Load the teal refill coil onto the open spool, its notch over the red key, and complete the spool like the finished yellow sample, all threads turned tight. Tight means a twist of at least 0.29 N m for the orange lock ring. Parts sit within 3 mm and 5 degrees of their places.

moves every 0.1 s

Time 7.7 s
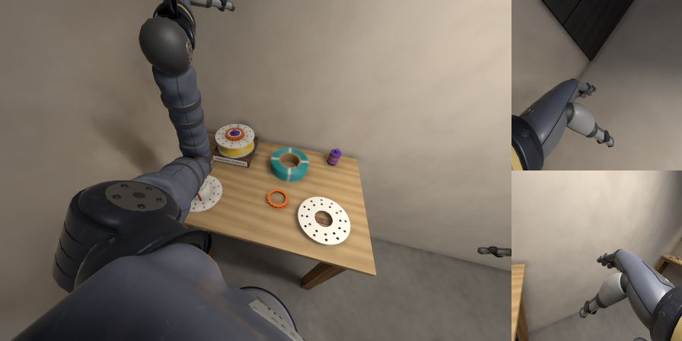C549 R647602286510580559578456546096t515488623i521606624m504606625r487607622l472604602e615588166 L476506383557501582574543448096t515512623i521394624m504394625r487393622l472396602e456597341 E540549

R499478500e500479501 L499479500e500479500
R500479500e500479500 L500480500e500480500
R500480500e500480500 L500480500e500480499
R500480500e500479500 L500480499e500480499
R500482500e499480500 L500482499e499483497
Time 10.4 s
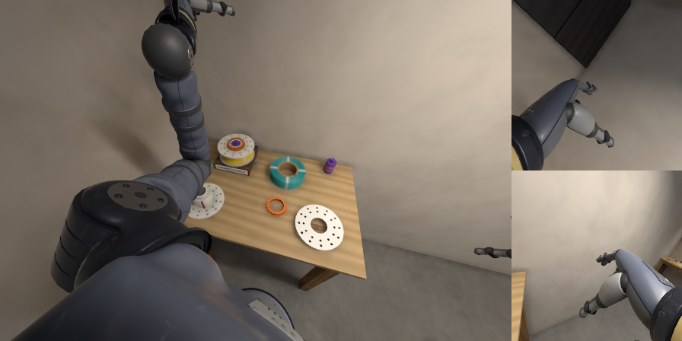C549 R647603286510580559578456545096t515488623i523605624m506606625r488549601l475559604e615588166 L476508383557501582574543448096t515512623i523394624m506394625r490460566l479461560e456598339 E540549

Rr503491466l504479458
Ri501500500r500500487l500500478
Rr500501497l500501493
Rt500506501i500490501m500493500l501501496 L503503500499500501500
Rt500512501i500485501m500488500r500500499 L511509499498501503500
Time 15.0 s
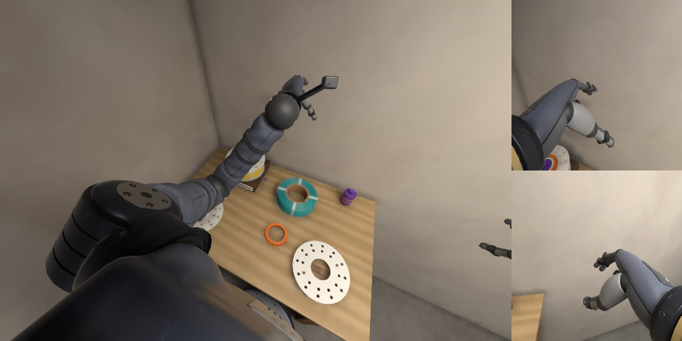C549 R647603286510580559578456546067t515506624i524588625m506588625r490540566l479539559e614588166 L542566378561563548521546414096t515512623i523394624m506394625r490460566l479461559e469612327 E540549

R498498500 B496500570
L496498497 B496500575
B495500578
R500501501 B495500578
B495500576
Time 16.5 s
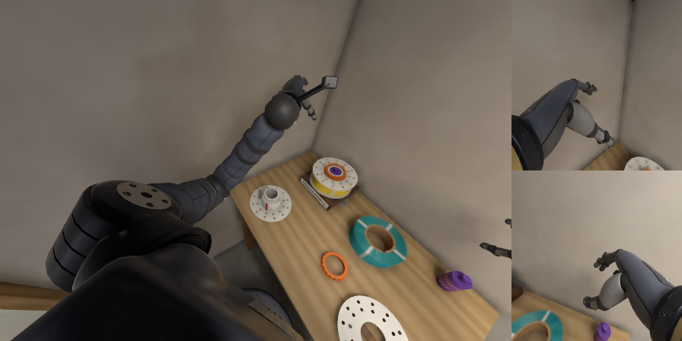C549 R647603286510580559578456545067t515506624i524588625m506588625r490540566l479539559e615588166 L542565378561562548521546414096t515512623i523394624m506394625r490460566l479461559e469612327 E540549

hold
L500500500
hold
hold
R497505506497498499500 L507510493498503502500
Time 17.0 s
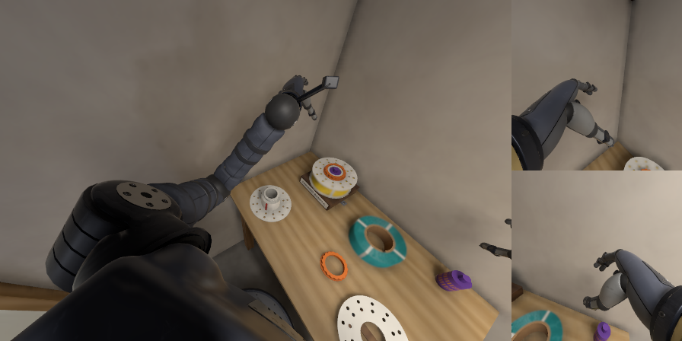C549 R647603286510580559577456546067t515506624i524588625m506588625r490540566l479539559e615588166 L542566378561563548521546414096t515512623i523394624m506394625r490460566l479461559e470612327 E540549

R494511513494497499500 L514520487496505504500
R492514516492496499500 L517526485495506505500
R492513516492496499500 L517526485495507506500
R493513515492496498500 L516525485495507505500
R492513515492496498500 L516525484495507505500
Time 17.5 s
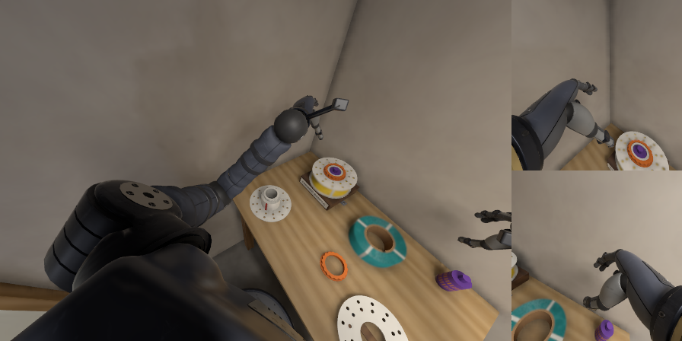C549 R643611294509588548573462557067t515506624i524588625m506588625r490540566l479539559e616591176 L551579369560572535506540408096t515512623i523394624m506394625r490460566l479461559e471616323 E540549

R491516518491495499500 L518527482495507505500e500505493
R490520521490494499500 L520531481494508505500e500506493
R489522523489493499500 L522536480493510505500
R489523523489493499500 L524539478492511505500
R490523522489494500500 L525541477492511505500
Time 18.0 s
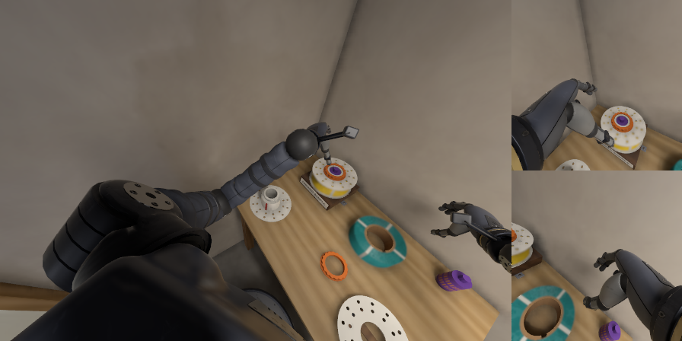C549 R638622304505595531565473572067t515506624i524588625m506588625r490540566l479539559e617595190 L563598358557581516487528405096t515512623i523394624m506394625r490460566l479461559e471619318 E540549

R490525521489494500500 L525542477492511505500
R490525521490494500500 L525543476492512504500
R490526520491494500500 L525542477492511503500e501505491
R490527519491494500500 L524543478492511503500
R491528519491494500500 L523544479493511503500
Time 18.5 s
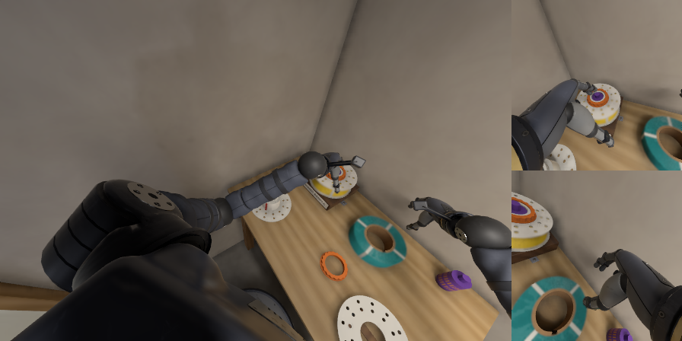C549 R633635314503599515557486581067t515506624i524588625m506588625r490540566l479539559e616598206 L574619346552585495468514406096t515512623i523394624m506394625r490460566l479461559e472623312 E540549

R492529517492495501500 L522545479493511502500
R493528515493496501500 L522546479493510501500e503504493
R493529512494496501500 L521546481493509501500e500499502
R495528510495497500500 L519546483493508501500e501497504
R497524507497498500500 L515545486494507500500
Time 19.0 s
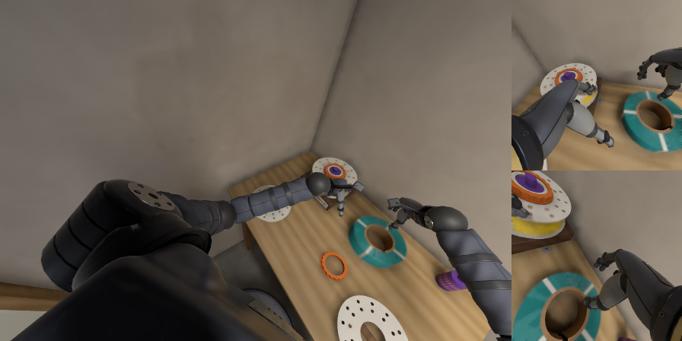C549 R629652321500600502550499587067t515506624i524588625m506588625r490540566l479539559e611600218 L586646334546584473450500413096t515512623i523394624m506394625r490460566l479461559e474624310 E540549

R498521505 L513543488495506500500e503500499
R498518502499499500500 L509537491497504500500e501497505
R499515501 L504528496499502500500e500498504
R499510501 L501516499
L501507499
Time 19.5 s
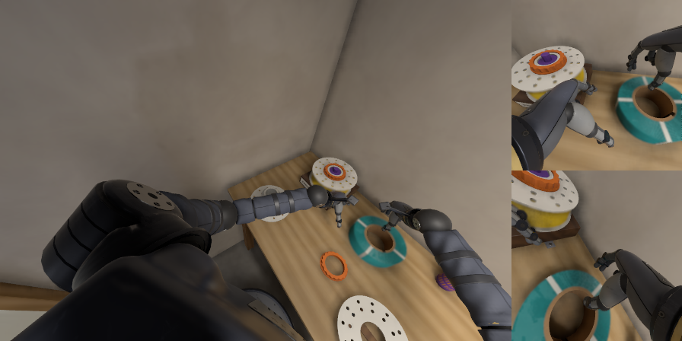C549 R628659322500600500549500587067t515506624i524588625m506588625r490540566l479539559e609602221 L590661330545583467445497416096t515512623i523394624m506394625r490460566l479461559e475624310 E540549

hold
hold
hold
hold
E498500
R500500500 E483502
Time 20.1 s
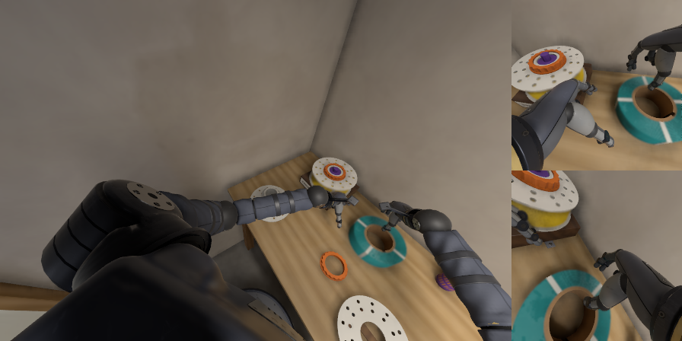C549 R628659323500600500549500587067t515506624i524588625m506588625r490540566l479539559e609603221 L590661330545583468446497416096t515512623i523394624m506394625r490460566l479461559e475624310 E540549

E456506
E421511
E389515
E367518
E357520
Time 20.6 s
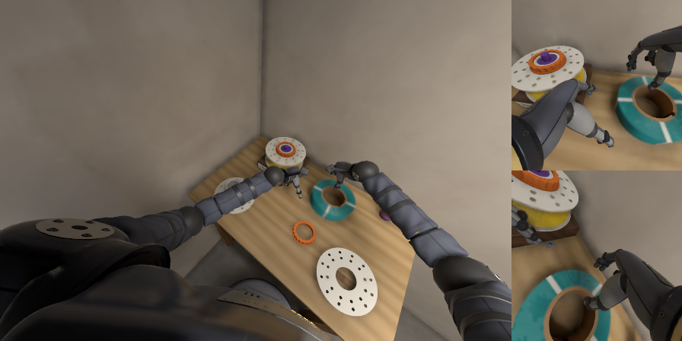C552 R581658367500600500510500600067t515506624i524588625m506588625r490540566l479539559e603602266 L542660359554583488484497401096t515512623i523394624m506394625r490460566l479461559e445623294 E516552

E362519
E380517
E410513
L500500499500500499500 E446508
hold
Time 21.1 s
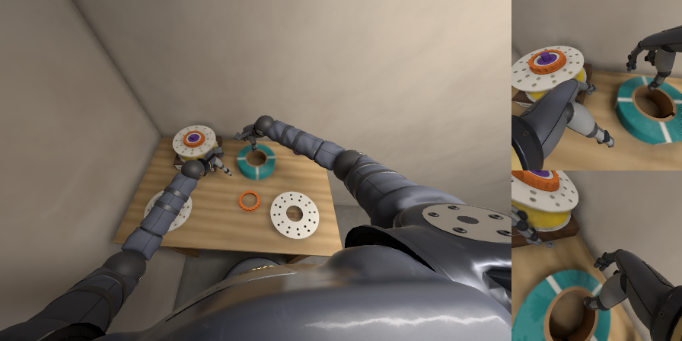C557 R491657390500600500452500588067t515506624i524588625m506588625r490540566l479539559e566600319 L464658361552583521542497409096t515512623i523394624m506394625r490460566l479461559e419621253 E482557

hold
L500499500
hold
hold
hold
R500507500t500506500i500495500m500495500
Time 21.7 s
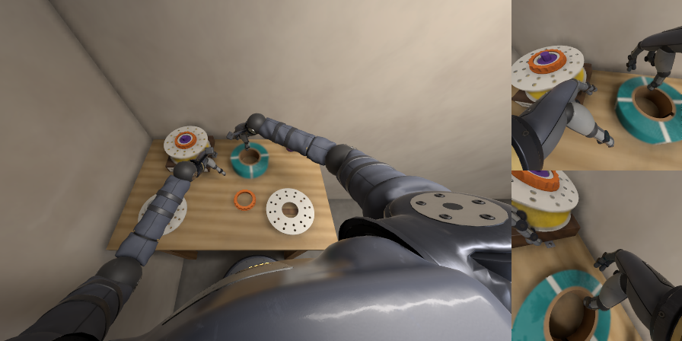C557 R486657389500600500450500586067t515506624i524588625m506588625r490540566l479539559e563600321 L459658360551583522545496411096t515512623i523394624m506394625r490460566l479461559e419621251 E480557

R500515501t500513500i500489500m500488500
R499520501499499500500i500488500m500488500
R499520501t500511500i500488500m501488500
R499518500t500501500i500498500m500498500
R501516500t501512498i499494499m500494498r500500498l500500499 L500500500
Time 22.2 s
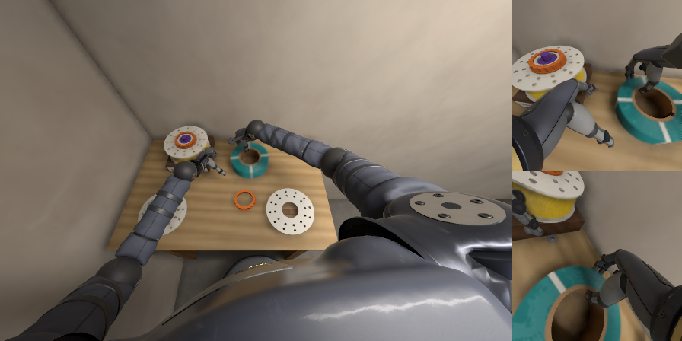C557 R485666390500600499449500586042t515518624i524575626m506575626r490540566l479539559e560602320 L459658360551583522545496411096t515512623i523394624m506394625r490460566l479461559e419621251 E480557

R501511499t502526493i499489497m499489496r500500497l500500497e498500500
Rt503534489i498483496m500485495
Rt503532490r500500497
R501502501500502500500t503533489i498481496m500483495r500500497l501500498
R505502503500509500500l501501498
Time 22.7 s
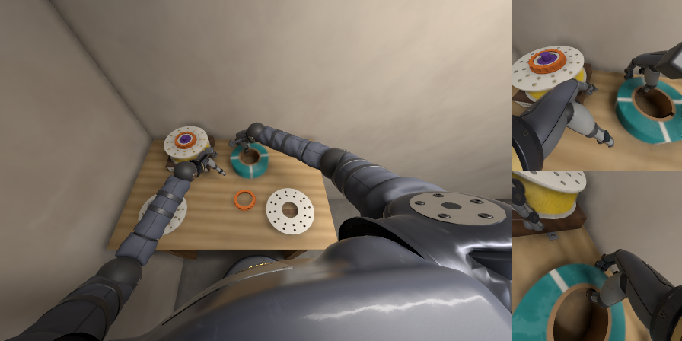C557 R485668390500600500450500586039t516521624i524575625m506574625r490540562l479539556e559602320 L459658360551583522545497411096t515512623i523394624m506394625r490460566l479461559e419621251 E480557

R510502505500517499500r500500497l501501498
R517502506500527499500l500500498
R523502506500536499500r500500497l500500498
R527502504500540500500
R527502501500541500500t510533489i498484496r500501498l500501498
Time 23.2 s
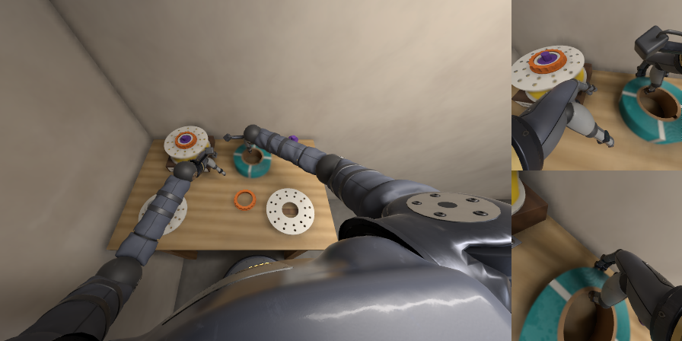C557 R492668392500600500489500599038t510521624i524573625m507575625r491540559l479540553e557606317 L459658360551583522545496411096t515512623i523394624m506394625r490460566l479461559e419621251 E480557

R525502497500540499500t512532490e487505496
R521502494500537499500t513531491i498486497m498483495
R517502494499530499500t514529491i497487497r499501499l500501499
R512502495499521500500t515528492m498484495
R507502497500512500500t516527492i497488497r499501499
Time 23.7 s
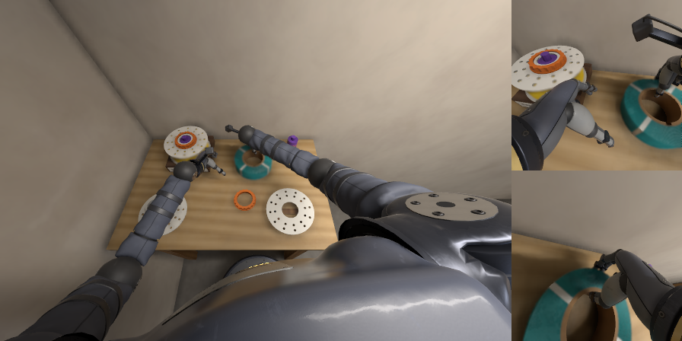C557 R503668390500600500549500587038t509521624i525573625m507575625r490541557l478542551e551608315 L459658360551583522545496411096t515512623i523394624m506394625r490460566l479461559e419621251 E480557

R504502498500506500500r500502499
Rt516528492m498485496
Rt516529491i497487497
Rt516531491i497486497m499484496
hold
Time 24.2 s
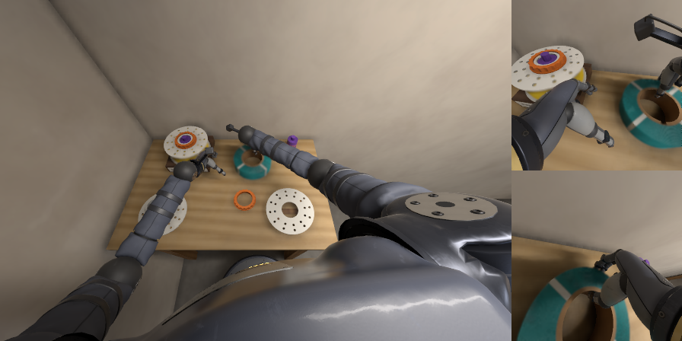C557 R504668390500600500552500585039t511520624i524573625m506575625r490543556l478542551e551609315 L459658360551583522545497411096t515512623i523394624m506394625r490460566l479461559e419621251 E480557

Rt512524494i498489498m499488497
R499502501500502500500t504508499i499496499m499496499
Rt499499500i500501500m500501500
Rt499498500i500502500m500503500
R499501500t499497500i500503500m500504500
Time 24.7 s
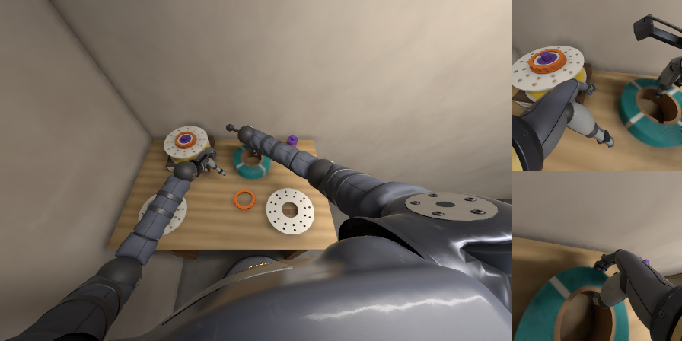C557 R504668390500600500553500585042t511518624i524574625m506575625r490543556l478542551e551609315 L459658360551583522545497411096t515512623i523394624m506394625r490460566l479461559e419621251 E480557

R499493500t500497500i500504500m500504500
R500484500500501500500t502488500i500512500m500511500r500498504l500498504
R501478500t503488500r500499504l500499503
R500477500t503491500m500507500r500498507l501498506 L501498499
R502481499499497501500t502497500r500500504l500500503 L503488496
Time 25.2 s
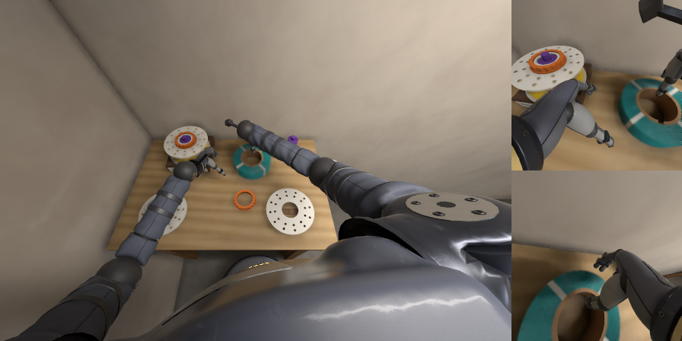C557 R504661390500600500554500584066t513506624i524587625m506587625r490541560l478540555e552608316 L459658360551583522545496411096t515512623i523394624m506394625r490460566l479461559e419621251 E480557

R506487497499493503500t501497500i500503500m500503500r500500504l500500503 L508478492
R513493492498487506500t501490500i500511500m500511500r500500502l500500502 L517477484
R518496489498481509500t501483499i500515500m500518500r500500502e549500491 L526482478
R522497488498476512500 L529487483
R522497489498474514500i500506500r500499501l500500501 L526491496
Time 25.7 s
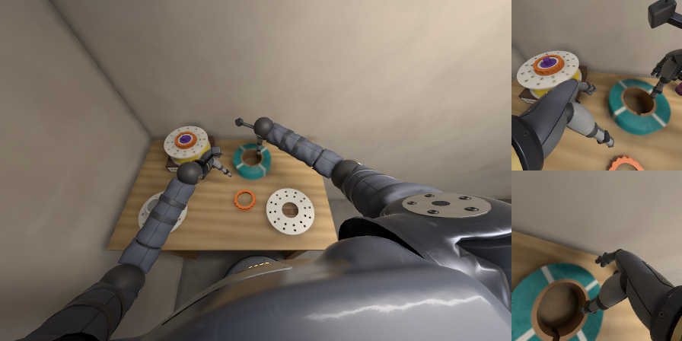C557 R510657386488599495529508595096t515490624i524602625m506604626r490541565l478540558e572607312 L469648353551583523545497411096t515512623i523394624m506394625r490460566l479461559e421624247 E480557

R521498492499473514500i500504499r500499501 L517496513499501501500
R519499496501473514500t500499500 L510500526
R517500499502475515500r500500501l501499501 L505511527
R515501500503477515500 L503523521e507496514
R513504500503482512500 L501526511e504499506
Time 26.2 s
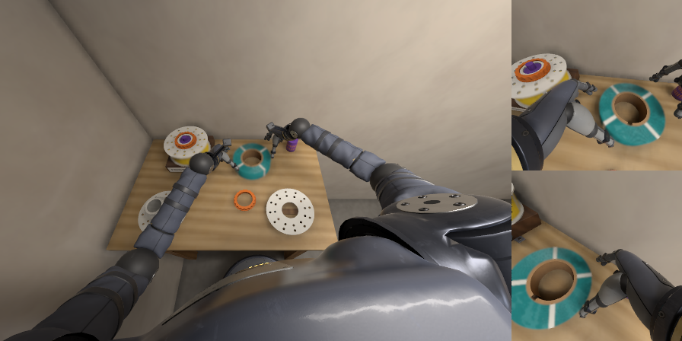C557 R519656382468594487480507598096t515488623i524606624m506606625r490540566l479539560e594601305 L475652362551584521544496410096t515512623i523394624m506394625r490460566l479461559e428621256 E480557

R509508500502488508500 L500523504
R504507501501494504500 L499514501
R502504501501498502500 L499507500
hold
hold
